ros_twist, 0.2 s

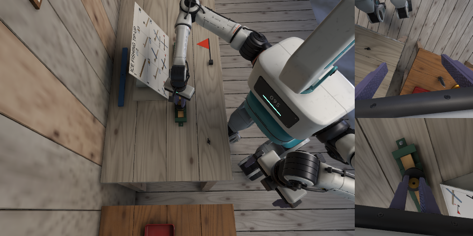R 375 -292 64, 0 0 -100, 51 -86 0, 23. L 360 200 321, 0 0 -100, 0 100 0, 128. Base. Camera 610 148 1074, -17 -35 -92, -86 51 -4

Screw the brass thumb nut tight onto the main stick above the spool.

right_twist: {linear: {x: 0.000, y: -0.001, z: 0.000}, angular: {x: 0.01, y: -0.02, z: -2.00}}
right_gripper: {position: 0.000}
left_twist: {linear: {x: 0.000, y: 0.000, z: 0.000}, angular: {x: 0.00, y: 0.00, z: 0.00}}
left_gripper: {position: 0.128}
cmd_vel: {linear: {x: 0.000, y: 0.000}, angular: {z: 0.00}}
